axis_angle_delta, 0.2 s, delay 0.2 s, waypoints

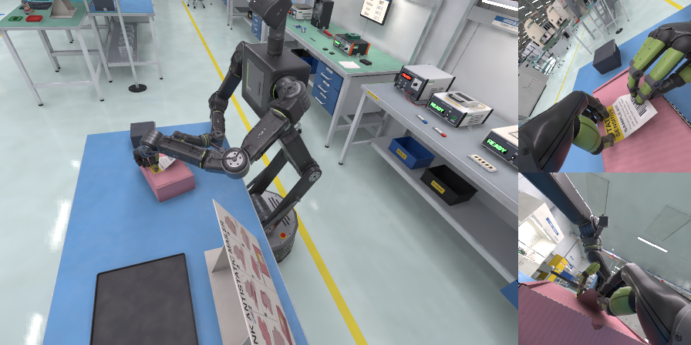R 465 22 113, 88 22 -43, 43 4 90, 0, tips 15 41 124, 20 52 126, 4 52 125, -12 47 121, -27 49 109. L 553 45 94, 1 0 -100, -29 96 0, 31, tips 15 -23 124, 21 -69 125, 4 -69 125, -13 -70 122, -27 -72 109. Base. Camera 556 962 855, -35 -65 -67, -91 41 8

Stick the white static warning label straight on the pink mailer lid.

right position: 0.0 -0.1 0.0; rotation: 0.43 0.78 -0.44 0.1; thumb: 0.0 0.3 -0.1; index: 0.0 -0.2 -0.1; middle: 0.0 -0.2 -0.1; ring: -0.1 0.0 0.1; little: 0.0 0.0 0.0
left position: -0.1 0.2 -0.9; rotation: 0.61 0.19 0.77 0.2; gripper: 3.0; thumb: 0.0 -0.2 0.1; index: 0.0 -0.1 -0.1; middle: 0.0 -0.1 0.0; little: 0.0 0.0 0.0
base: 0.0 0.0 0.0
